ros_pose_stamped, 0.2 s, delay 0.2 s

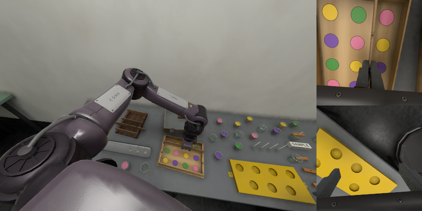R 439 -425 1015, 0 0 -100, -93 36 0, 110. L 448 71 913, -1 5 -100, 95 31 0, 2. Base. Head 32 46. Camera 124 41 1567, 58 37 -73, 54 -84 0
right_pose: {position: {x: 0.4391, y: -0.4248, z: 1.0149}, orientation: {x: 0.565, y: -0.825, z: 0.001, w: 0.001}}
right_gripper: {position: 0.1100}
left_pose: {position: {x: 0.4481, y: 0.0707, z: 0.9127}, orientation: {x: -0.589, y: -0.808, z: -0.015, w: 0.019}}
left_gripper: {position: 0.0023}
base: {forward: 0.0000, left: 0.0000, turn_left: 0.000}
head: {pan: 0.566, tilt: 0.809}

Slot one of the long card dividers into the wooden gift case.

right_pose: {position: {x: 0.4391, y: -0.4249, z: 1.0148}, orientation: {x: 0.565, y: -0.825, z: 0.001, w: 0.001}}
left_pose: {position: {x: 0.4478, y: 0.0726, z: 0.8881}, orientation: {x: -0.589, y: -0.808, z: -0.003, w: 0.003}}
left_gripper: {position: 0.0000}
